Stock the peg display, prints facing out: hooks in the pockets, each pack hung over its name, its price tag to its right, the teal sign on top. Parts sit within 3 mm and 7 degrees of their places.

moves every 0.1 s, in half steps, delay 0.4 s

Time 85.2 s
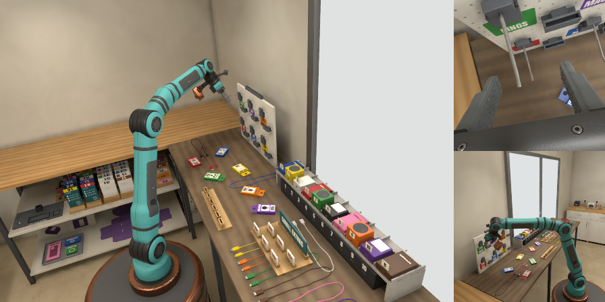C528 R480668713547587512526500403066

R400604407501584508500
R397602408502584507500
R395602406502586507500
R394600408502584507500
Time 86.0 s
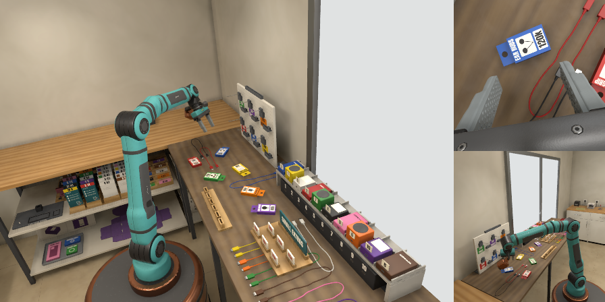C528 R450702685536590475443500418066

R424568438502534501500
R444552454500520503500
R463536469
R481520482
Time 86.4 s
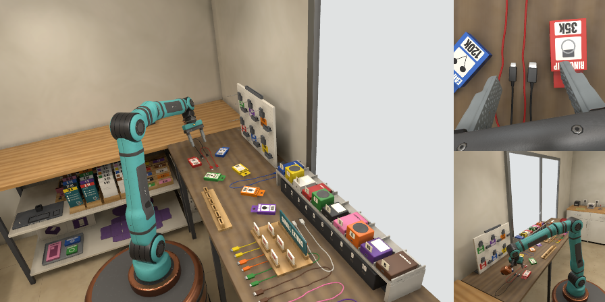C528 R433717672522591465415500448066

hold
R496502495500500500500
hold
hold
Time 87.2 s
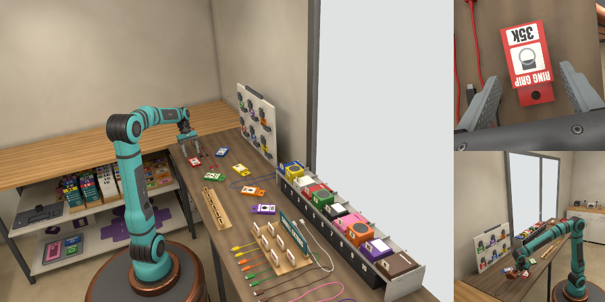C528 R424727664517591463409500458066

R506546489501500498500
R504546488
R503536490
R501522493
hold
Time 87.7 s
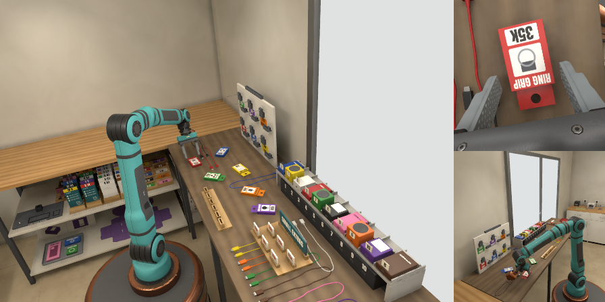C528 R424730664517591463409499458066

hold
hold
hold
R498496499500500500496
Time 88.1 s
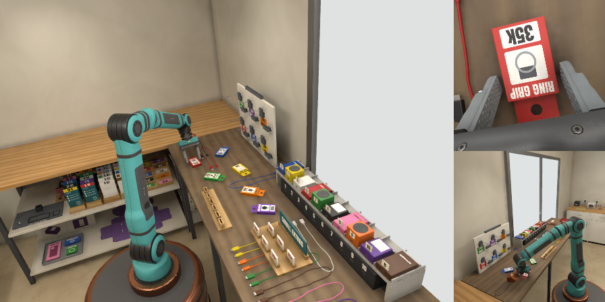C528 R425736662517591463409500458066

hold
R498498499500500500496
R500498497
R500498497500500500496
hold
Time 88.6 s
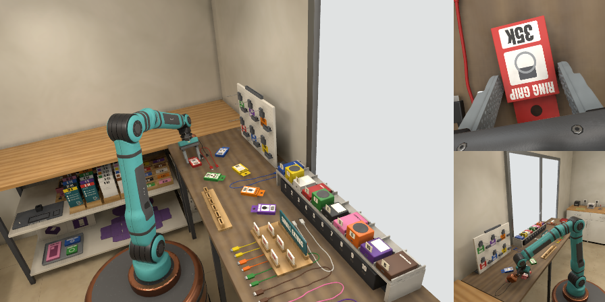C528 R425736662517591463409500458062

R500496497500500500496
hold
hold
R498498499
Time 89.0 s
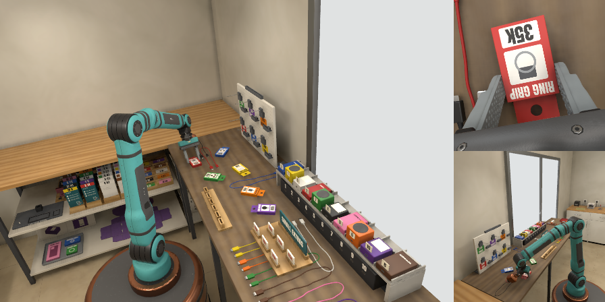C528 R425737662517591463409500458055

R498498499500500500506
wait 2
R500486497
R500476500
R502470507
R508470516503504500500
R516474535510516503500
R524476551518530506500
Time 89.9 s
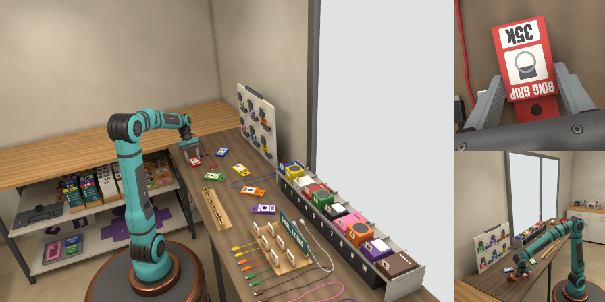C528 R425736662517591463409500458055

R528478562529548508500
R528478565538560509500
R528476565546568506500
R530474566552570502500
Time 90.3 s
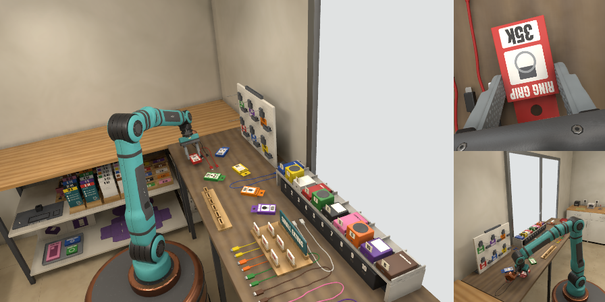C528 R426732666515592465407500462055

R534472564554572496500
R535470563553572493500
R540468559554572486500
R543464559552572482500
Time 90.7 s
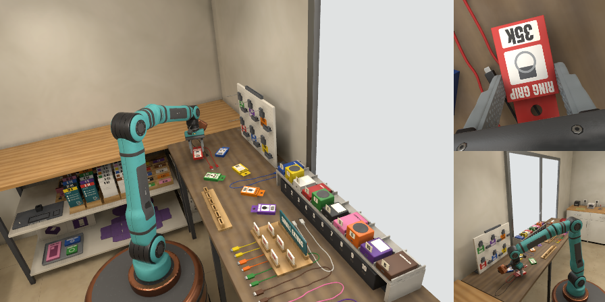C528 R431729676502598482400501494055

R547464554551570476500
R551464552548570471500
R552464548544568466500
R551462545540568465500
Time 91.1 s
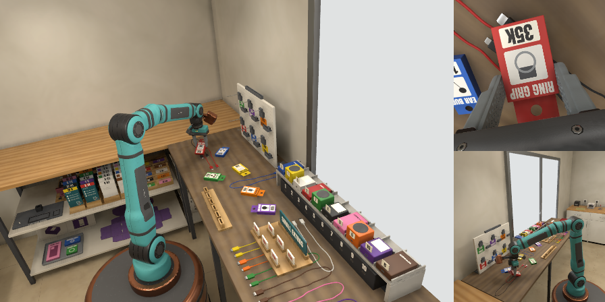C528 R437724687504599510406501534055

R551466539534564463500
R553466536531560460500
R559468535528556454500
R565464537529550449500
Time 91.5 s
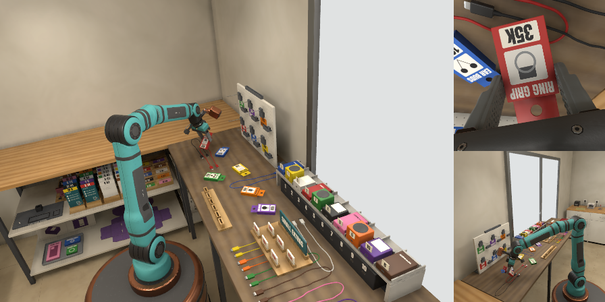C528 R446719695527592528426501568055

R573466544530536442500
R580468550528522438500
R582476554524510440500
R582486554519502449500
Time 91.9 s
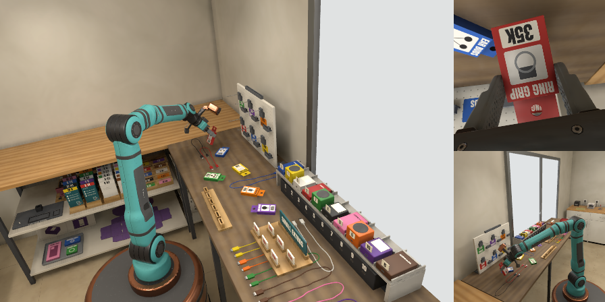C528 R455714701555578528453501588055

R568496543513500467500
R552502530508498481500
R528500516
R514500505
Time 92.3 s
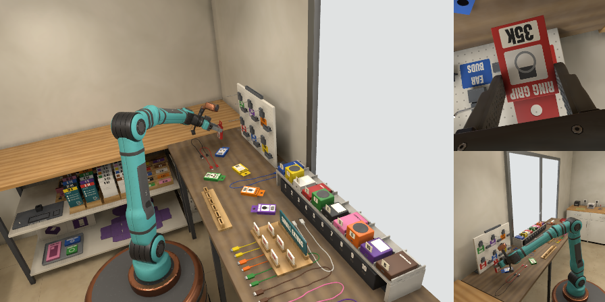C528 R468710709580553529466500594055

hold
hold
hold
R507498501
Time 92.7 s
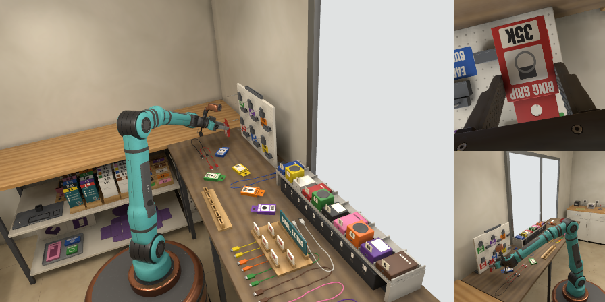C528 R476711714585542531465500594055

R516500502
R527502508
R533506510
R537506511
R539504512
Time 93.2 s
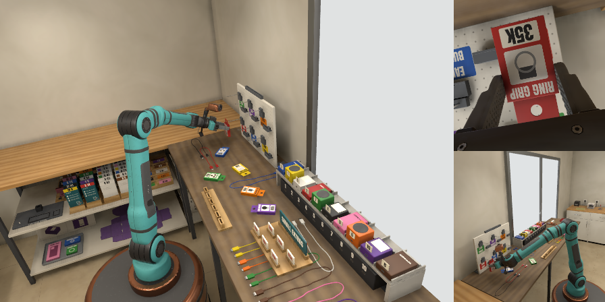C528 R477711714585542532465500594055

R539502512
R539500512
R534502511
R528504509
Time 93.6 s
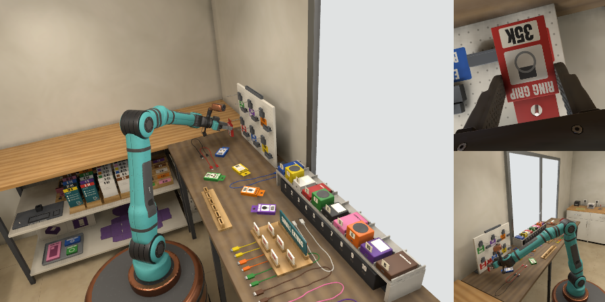C528 R482712716585542531465500594055

R519502505
hold
hold
hold
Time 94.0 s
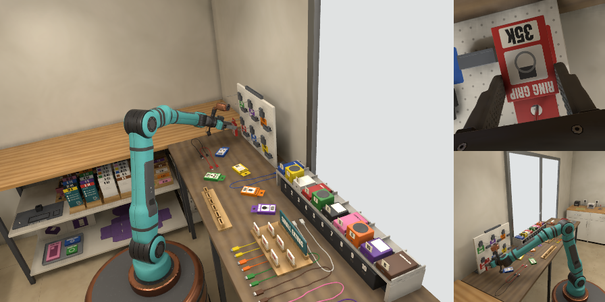C528 R488713719585542531465500594055

hold
R498498499500500500511
hold
hold
R500496497
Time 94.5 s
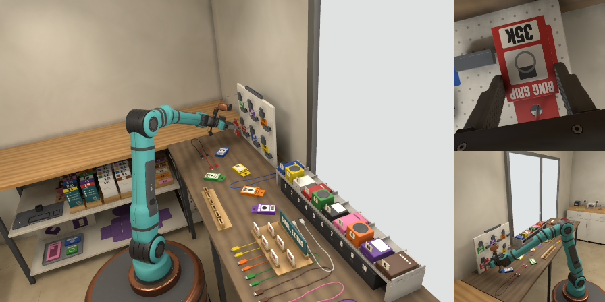C528 R490713719585542532465500594055

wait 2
R488490493
R476484489
R463478482
R457476477
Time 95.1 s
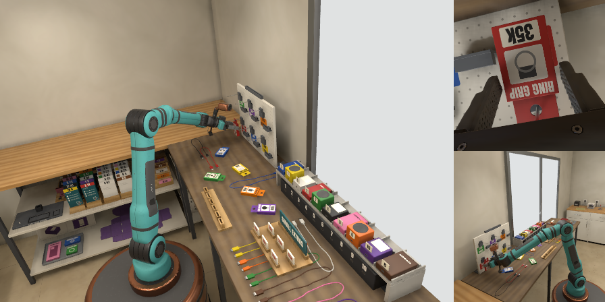C528 R490714719585542531465501594066

R455486467498500506500
R456498459492500517500
R458510447487502533500
R460520441480500548500
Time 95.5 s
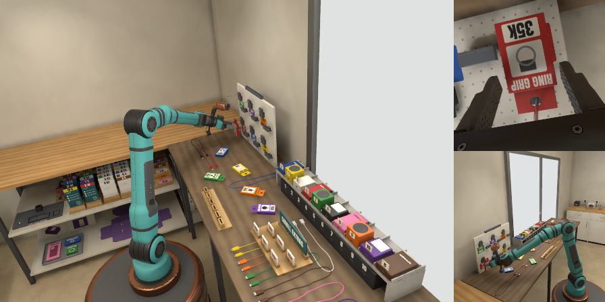C528 R487712718585542532465500594066

R460526441476496560500
R458528443475490564500
R458526450474478563500
R458524453473466558500
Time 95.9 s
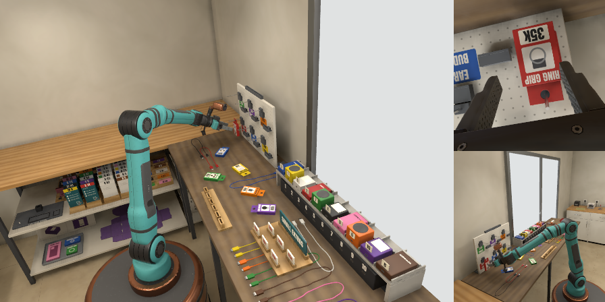C528 R480712711581551529466501594066

R459524455471454554500
R460524454470448552500
R464524449465444551500
R466524446459440549500
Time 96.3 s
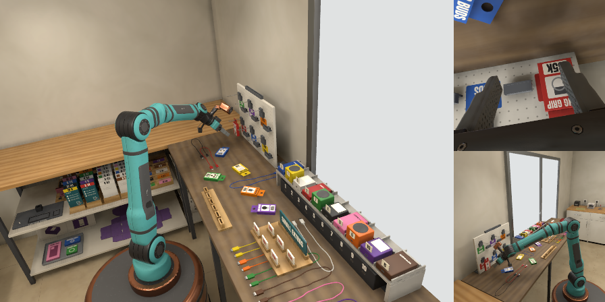C528 R474717703557579524459502591066

R471524440453438547500
R476522436451438543500
R486520433453442534500
R495516435459450527500
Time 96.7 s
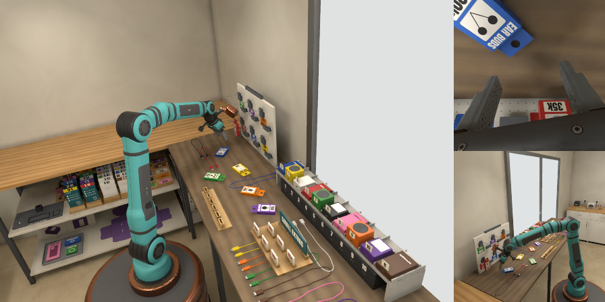C528 R468721695526595520435502576066

R503512444469462517500
R506510456480476510500
R505508471
hold
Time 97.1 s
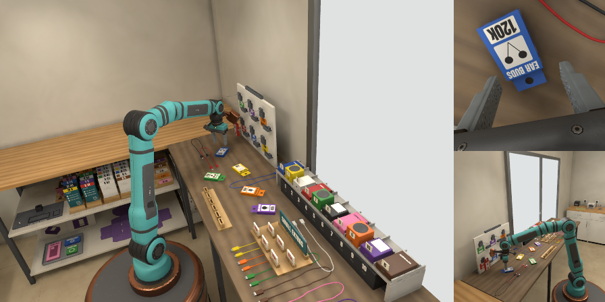C528 R464725686500600499414501550066

R501500493
hold
R500496500500500500500
hold
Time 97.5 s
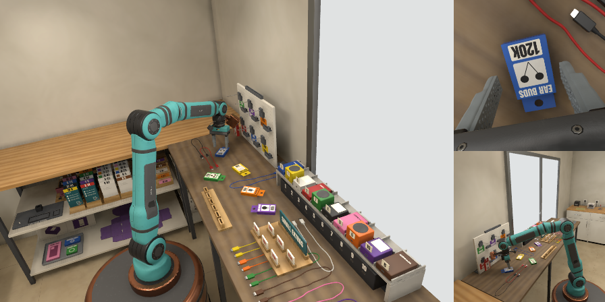C528 R465727679495599488407500538066

R498502499
R498510496
R498526496
R498542496
R498548496
R496544495
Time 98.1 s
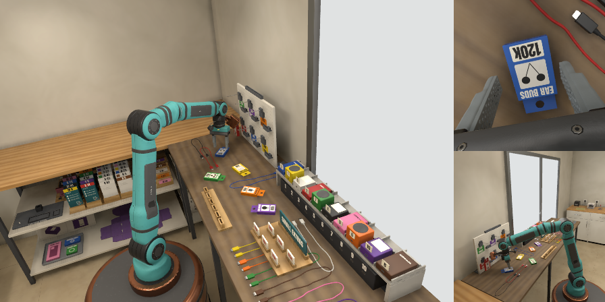C528 R465727679495599487407500538066

R498530496
hold
hold
hold
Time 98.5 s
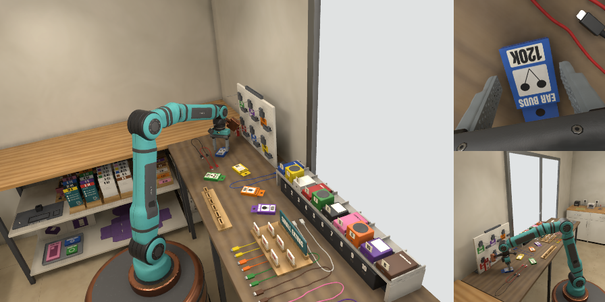C528 R465733679495599487407500538066

hold
R498498499500500500496
hold
hold
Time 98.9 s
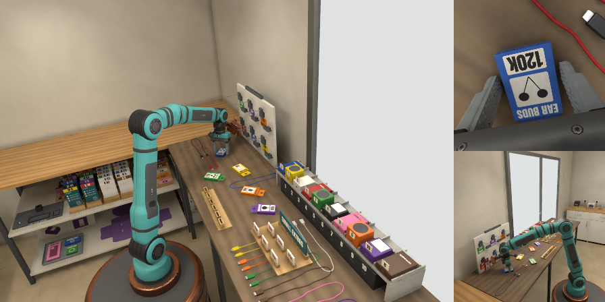C528 R465737679495599487407500538066

R500498497500500500496
hold
R500498497500500500496
hold
R498496499500500500496
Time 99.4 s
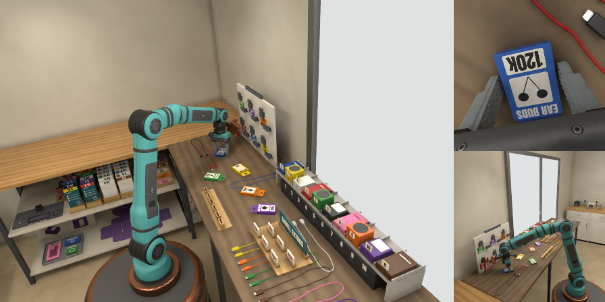C528 R465737679495599487407500538062

hold
hold
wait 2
R500486497500500500506
R500476497
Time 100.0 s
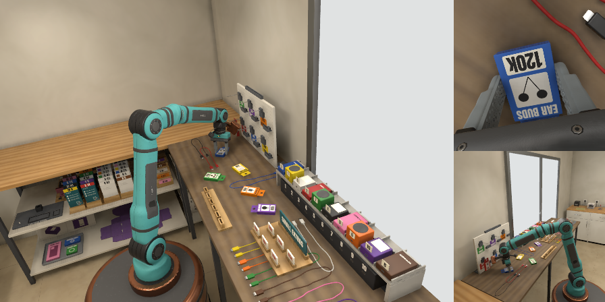C528 R465737679495599487407500538055

R500466497504506498500
R501462498510514497500
R506464502520526490500
R512466504531538483500
R518470506541546473500
R524474506549550467500
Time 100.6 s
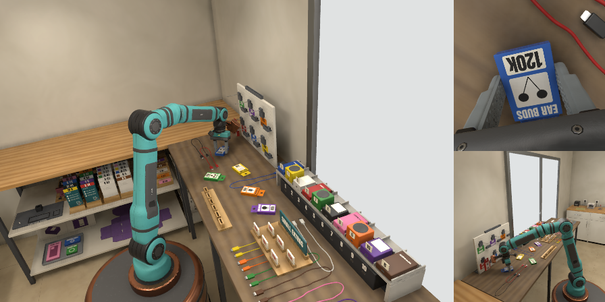C528 R465735679495599487408500538055

R528474504552552459500
R532474502551552454500
R533476500545550451500
R533476500541548451500
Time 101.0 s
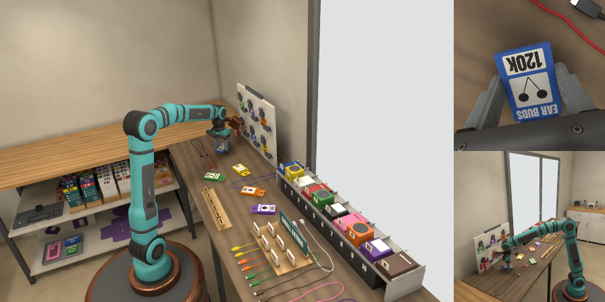C528 R467730679501600501416501554055

R531480499534542453500
R528480499530538455500
R527482498523534457500
R525482497521530456500
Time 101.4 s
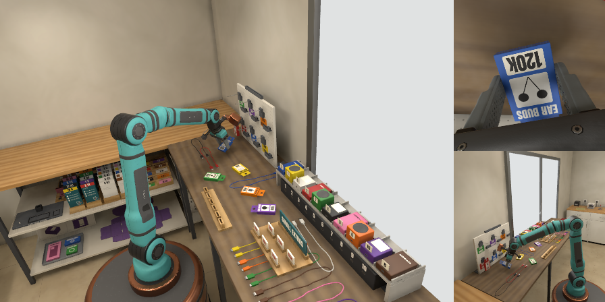C528 R472726680528593523435501576055

R527482498520524455500
R527480498522518452500
R527476501522510449500
R527474501522504446500
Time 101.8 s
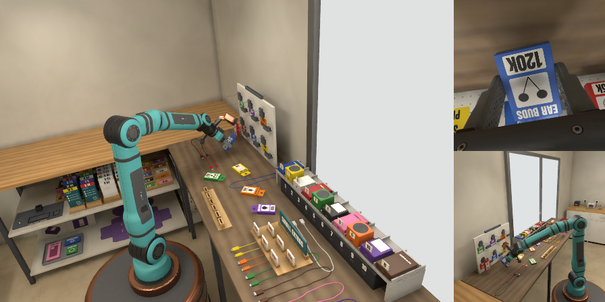C528 R477724680556578528454501589055

R527472498522502446500
R526472495519500449500
R525476494516498459500
R523484493511498473500
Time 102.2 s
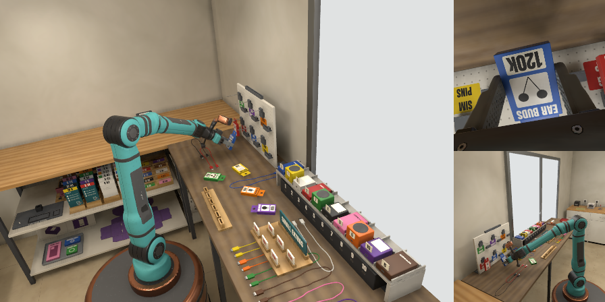C528 R481721680577558528465501594055

R516490495507498485500
hold
hold
hold
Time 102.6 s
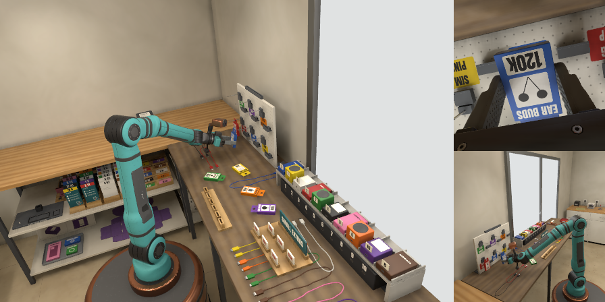C528 R486718679589532532466501594055

hold
R507498501500502500500
R516500502
R527504508
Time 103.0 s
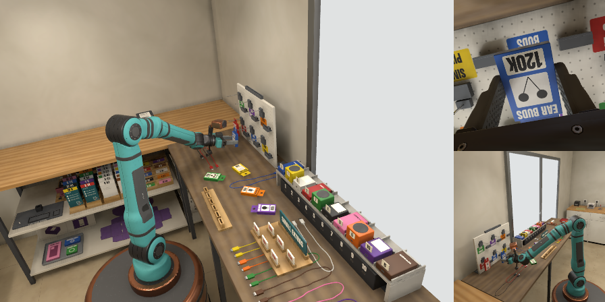C528 R488717679591525534465500594055

R534506509
R537506511
R539504512
R539502512
R539500512
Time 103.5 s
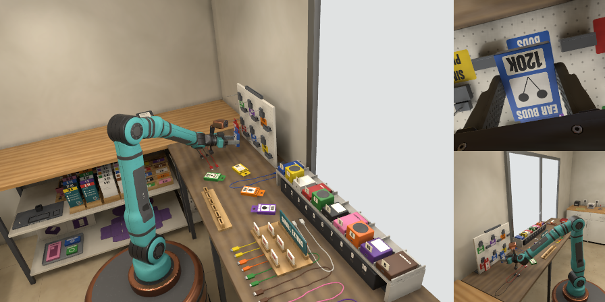C528 R491717680591525533466501594055

R534502509
R528504509501502498500
hold
R509500502
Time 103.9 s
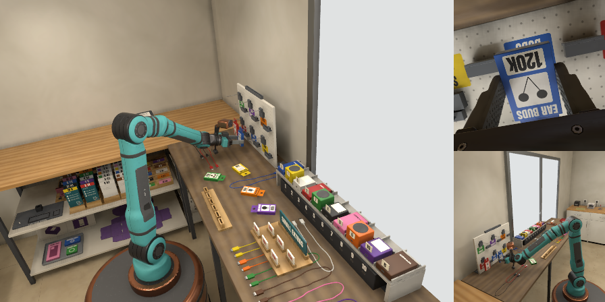C528 R497719682591525533466501594055

hold
hold
hold
R500498497500500500511
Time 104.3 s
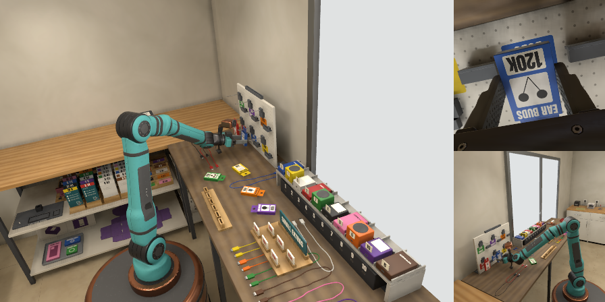C528 R501720684591524532467500594055

hold
hold
hold
hold
hold
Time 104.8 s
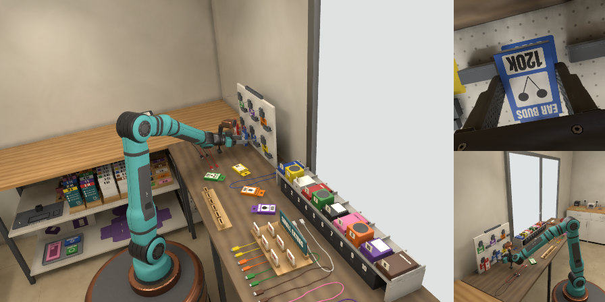C528 R502720684592524532467500594065

R486492495
R475490490
R461486485
R455484480
